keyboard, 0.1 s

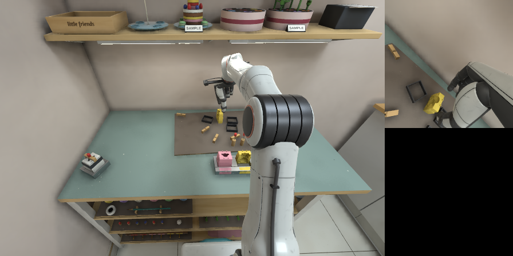R 164 503 769, 15 99 -3, -12 5 99, 41, tips 22 23 177, 22 110 178, 9 62 105, -14 57 94, -31 55 84. Base. Camera 621, 0 66 75, 100 0 0

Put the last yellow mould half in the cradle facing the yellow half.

> f5 w1 x1
